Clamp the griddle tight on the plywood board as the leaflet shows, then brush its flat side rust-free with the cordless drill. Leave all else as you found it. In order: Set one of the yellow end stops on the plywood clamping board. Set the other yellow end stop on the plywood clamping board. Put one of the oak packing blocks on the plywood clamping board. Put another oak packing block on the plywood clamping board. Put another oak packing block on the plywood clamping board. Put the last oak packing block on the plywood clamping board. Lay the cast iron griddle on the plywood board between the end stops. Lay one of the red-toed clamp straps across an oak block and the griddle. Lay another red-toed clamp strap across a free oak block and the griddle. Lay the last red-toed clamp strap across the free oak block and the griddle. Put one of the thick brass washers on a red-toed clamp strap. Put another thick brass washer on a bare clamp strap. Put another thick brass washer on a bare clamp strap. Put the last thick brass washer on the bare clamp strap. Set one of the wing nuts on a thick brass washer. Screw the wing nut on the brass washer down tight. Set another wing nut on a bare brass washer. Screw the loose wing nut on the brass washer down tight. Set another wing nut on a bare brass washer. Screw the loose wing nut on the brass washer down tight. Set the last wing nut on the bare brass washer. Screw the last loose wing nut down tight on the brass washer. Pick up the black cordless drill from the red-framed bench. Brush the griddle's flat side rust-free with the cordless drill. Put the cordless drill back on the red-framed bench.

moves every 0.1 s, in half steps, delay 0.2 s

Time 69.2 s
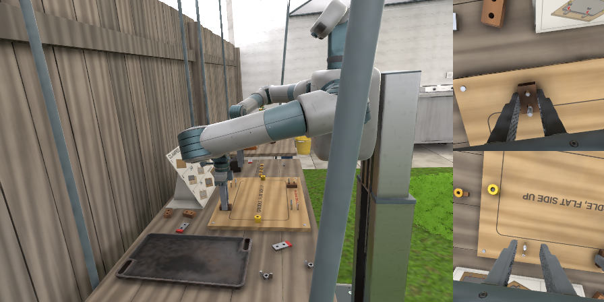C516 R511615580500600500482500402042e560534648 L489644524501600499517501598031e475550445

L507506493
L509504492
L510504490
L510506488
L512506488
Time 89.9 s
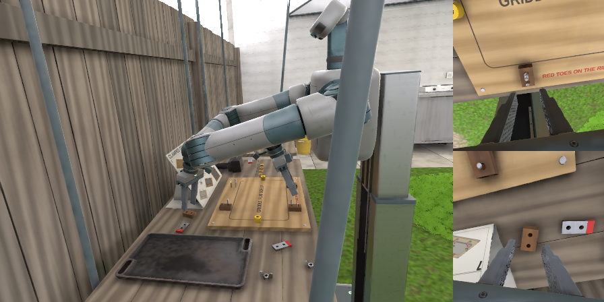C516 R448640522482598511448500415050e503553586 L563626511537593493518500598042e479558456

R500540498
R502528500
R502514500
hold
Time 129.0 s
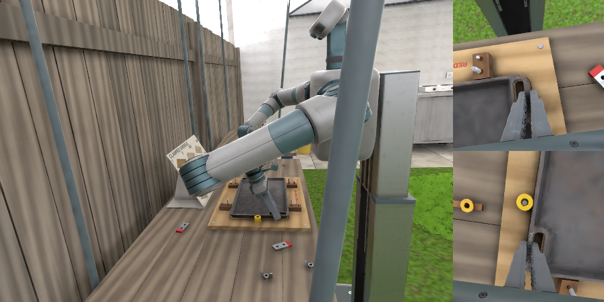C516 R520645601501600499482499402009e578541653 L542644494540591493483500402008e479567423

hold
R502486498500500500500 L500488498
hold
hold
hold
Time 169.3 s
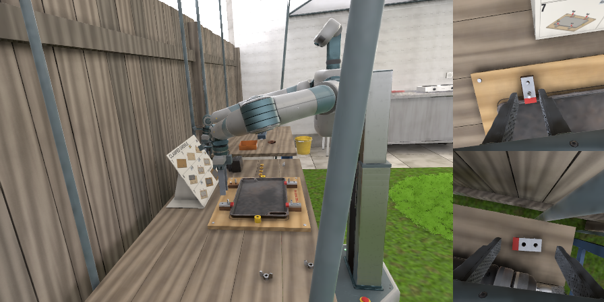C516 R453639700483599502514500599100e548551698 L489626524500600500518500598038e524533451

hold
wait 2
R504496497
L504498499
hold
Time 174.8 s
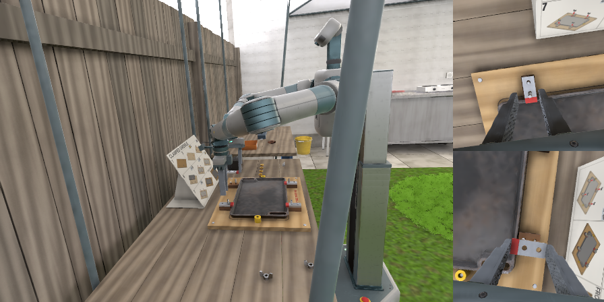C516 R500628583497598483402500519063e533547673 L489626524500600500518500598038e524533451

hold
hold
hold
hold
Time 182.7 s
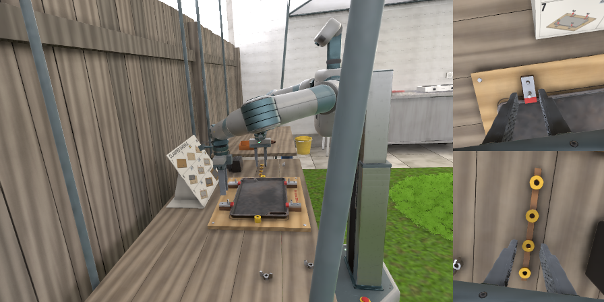C516 R545647656501600500402501520042e581548727 L489626524500600500518500598038e524533451

hold
R502500500500500502475
hold
R502498500
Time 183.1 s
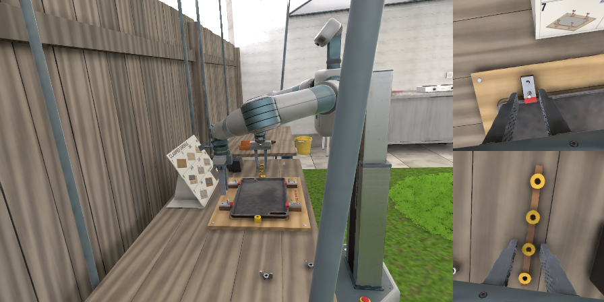C516 R546649656500600500402500520040e581550727 L489626524500600500518500598038e524533451

hold
hold
R502498500500500500492
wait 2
R500472500
R500442500
R497410494500496500500
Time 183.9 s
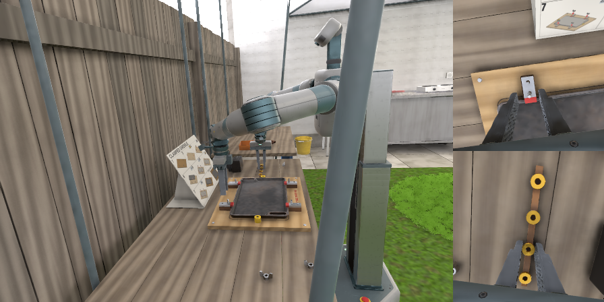C516 R546648656500600500402500520023e581549727 L489626524500600500518500598038e524533451

R492392481500488500500e484442501
R474398450500470500500e445444476
R454418415500448498500
R436448384500428498500
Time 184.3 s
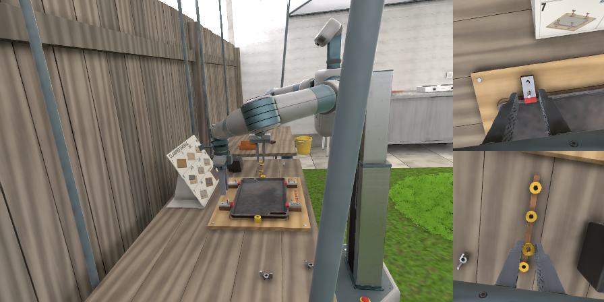C516 R545635655499600500401499517023e581544728 L489626524500600500518500598038e524533451

R423472362500416500500
R418488353500410500500e359492374
R417496349500408500500e367494364
R417496349500406500500e377492354
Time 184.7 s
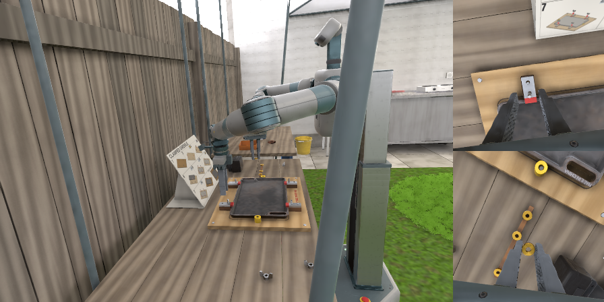C516 R534627637500600500402500479023e564539717 L489626524500600500518500598038e524533451

R415498349498406502500e393494353
R415498347498406502500
R415498349498406502500
R417498349498408502500
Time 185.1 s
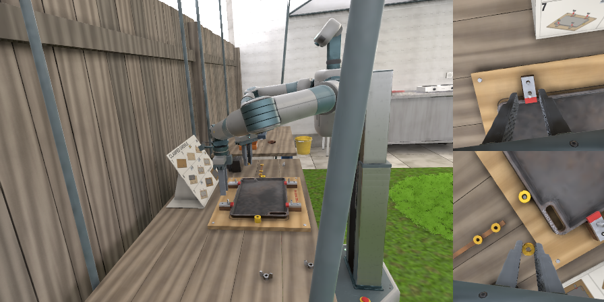C516 R520627613501600501425501434023e543537695 L489626524500600500518500598038e524533451

R422502356498412502500
R438518385498430502500
R457534423498450502500
R476534460498472502500
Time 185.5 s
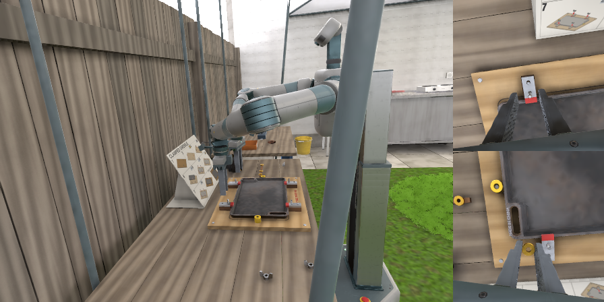C516 R506628588501600501470501405023e529538666 L489626524500600500518500598038e524532451

hold
hold
hold
hold
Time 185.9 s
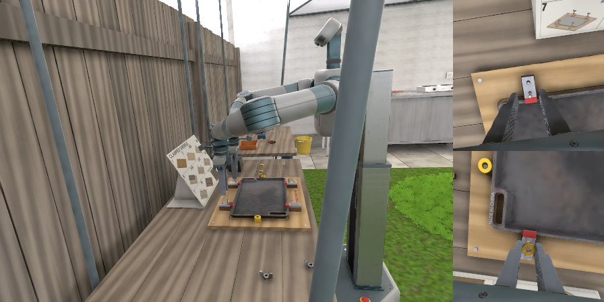C516 R502632582500600500482500402023e528541660 L489626524500600500518500598038e524532451

hold
R504500501
R505504503
R505508503
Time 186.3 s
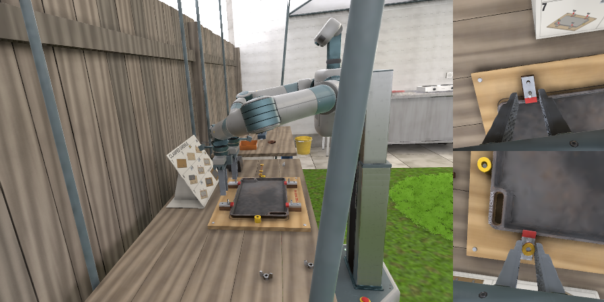C516 R502632582500600500482500402023e528541660 L489626524500600500518500598038e524532451

R505510503
R502512502
R502512502
R502512502
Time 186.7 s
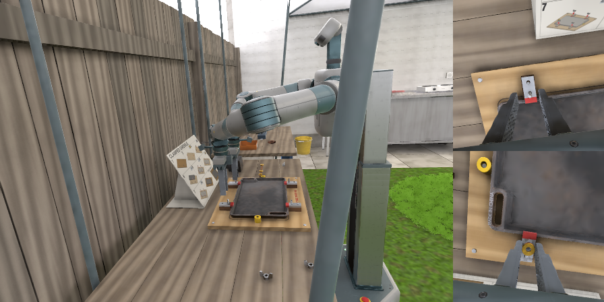C516 R503634582500600500482500402023e528542660 L489626524500600500518500598038e524532451

R502512502
R502512502
R502514502
R502514502
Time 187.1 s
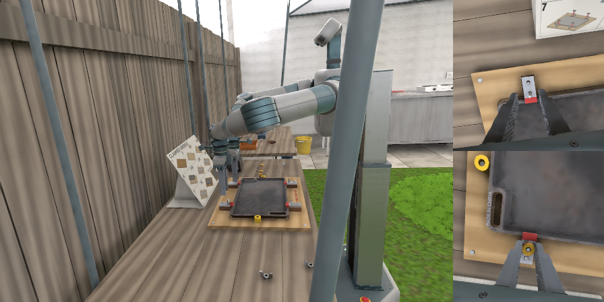C516 R503636582500600500482500402023e528543660 L489626524500600500518500598038e524532451

R502514502
R502510502
hold
hold
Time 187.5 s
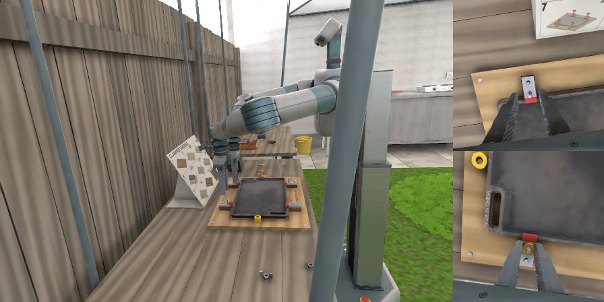C516 R503639582500600500482500402023e529545660 L489626524500600500518500598038e524532451

hold
hold
R502500502500500500511
hold
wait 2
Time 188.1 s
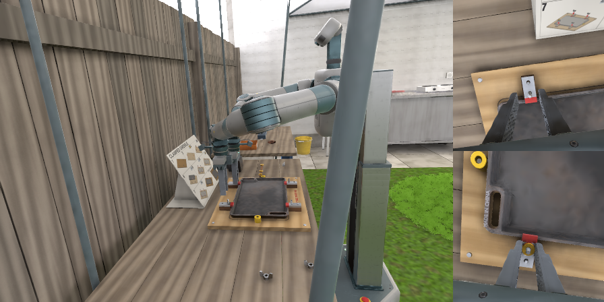C516 R503639583500600500482500402034e529545659 L489626524500600500518500598038e524532451

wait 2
R502494502
R503470504
R500444512 L505498507500498500522
R491424540 L519498537500486500500
R482420577 L538498574500470500500
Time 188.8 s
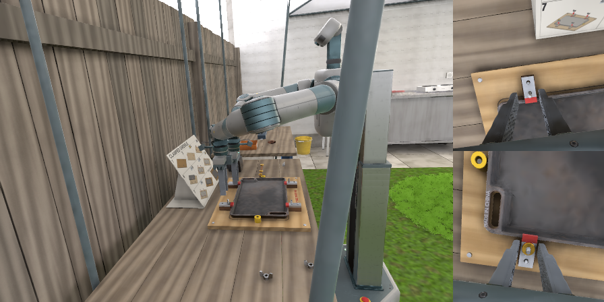C516 R503637583500600500482500402034e528543660 L489626524500600500518500598038e524532451

R469430616 L556498614500454500500
R464448643 L568498638500442500500e440514595
R458460658e543466610 L577500652500436500500e435516612
R459466662 L580500656500434500500
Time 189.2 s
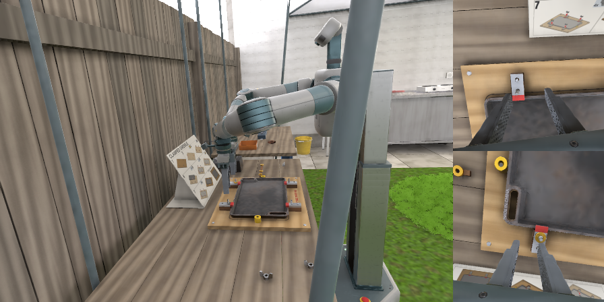C516 R500627592499600500482500402034e530537669 L493626532500600500505500600060e521534456

R457466663 L582500656500434500500
R459468662 L582500658500432500500
R457468663 L580500658500432500500
R459470660 L581500660502432500500
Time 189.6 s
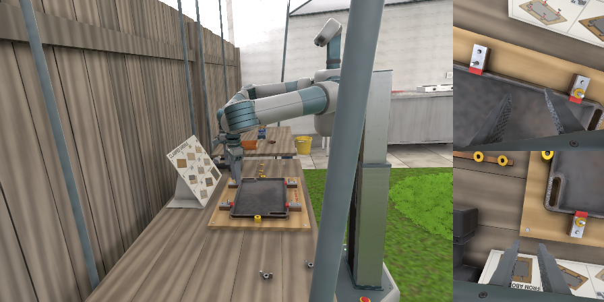C516 R493621617500600500482500402034e538532687 L505627557500600500470500595060e511536475

R462472645 L580500658502432500500e473534664
R470476622 L582500658502432500500e482528668
R480482579 L580498658500432500500e493530670
R492490542 L582500656502432500500e505534670
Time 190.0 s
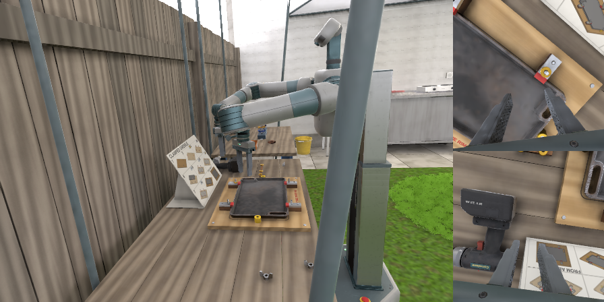C516 R485616644500600499482499402034e548529702 L518627585500600500434500575060e503543507

L580500656502432500500
L579504650502434500500
L570520634502442500500
L557540609500452502500
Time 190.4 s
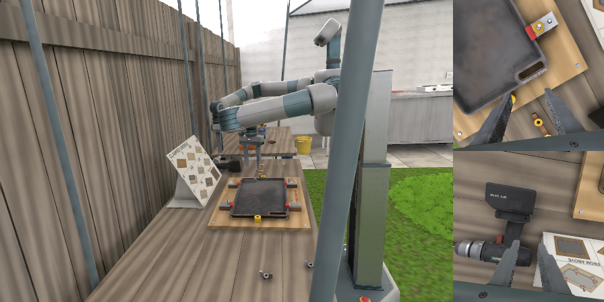C516 R484615652500600499482499402034e550529704 L529627607500600500414500550060e504547527

L540556574502468502500
L524562542502480502500
L513546518
L505526505
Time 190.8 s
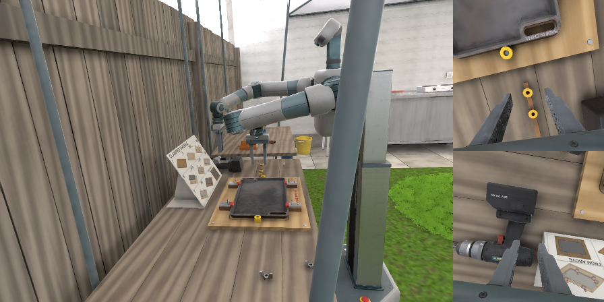C516 R484615652500600500482500402034e550529704 L539632626500600499403500524060e509554548

hold
hold
hold
hold
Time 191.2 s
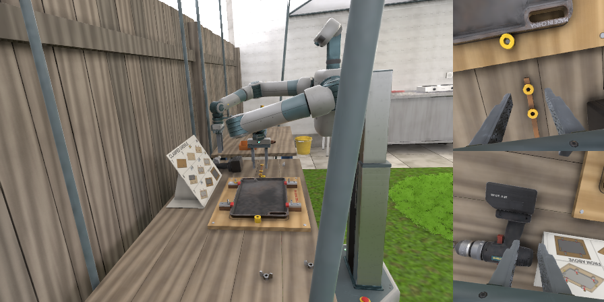C516 R484615652500600500482500402034e549529703 L540638628500600500402500520060e511558550

hold
hold
L501498496
R501498496
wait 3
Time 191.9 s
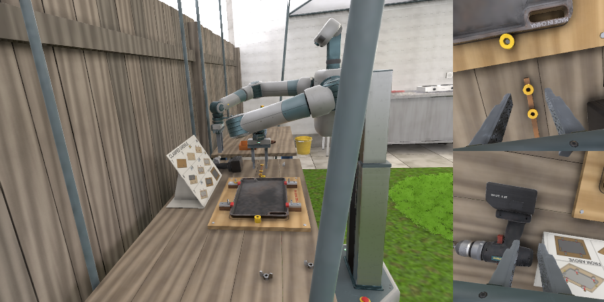C516 R484615652500600500482500402034e549529703 L540638628500600500402500520060e511558549

hold
L501512496500500500482
L501526496
L501538496
L501542496
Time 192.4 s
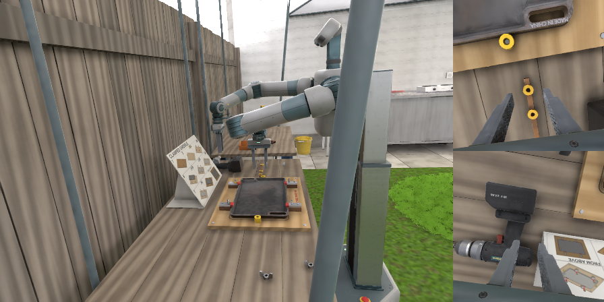C516 R484615652500600500482500402034e549529703 L540639628500600500402500520043e511558549

L501542496
L501538496
L501528496
hold
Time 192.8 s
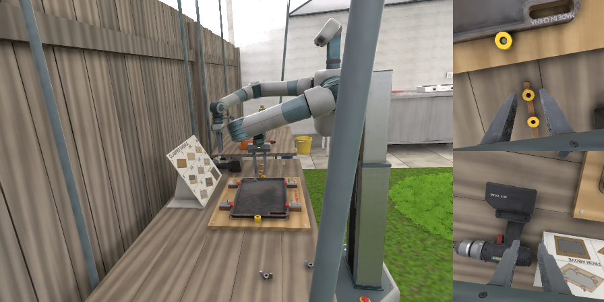C516 R484615652500600500482500402034e549529703 L540646628500600500402500520042e512562549

hold
L502500498500500500475
hold
hold
